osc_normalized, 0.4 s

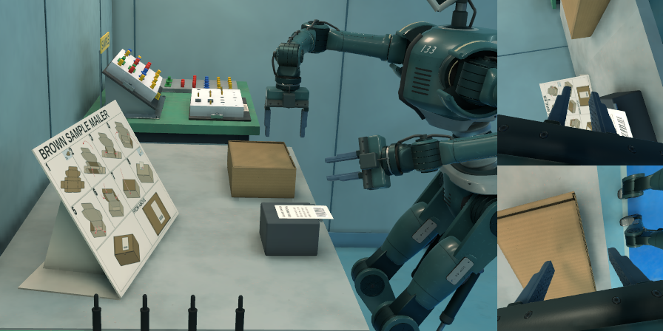R 458 -37 934, 0 0 -100, -100 0 0, 84. L 399 327 946, 84 -44 -30, -9 44 -89, 29. Base. Camera 709 1755 1398, -8 -95 -30, -100 7 4

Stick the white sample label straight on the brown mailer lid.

[0.000, 0.000, 0.000, 0.000, 0.000, 0.000, -0.53, -0.106, 0.311, 0.000, -0.433, -0.002, 0.039, 0.47, 0.000, 0.000, 0.000]
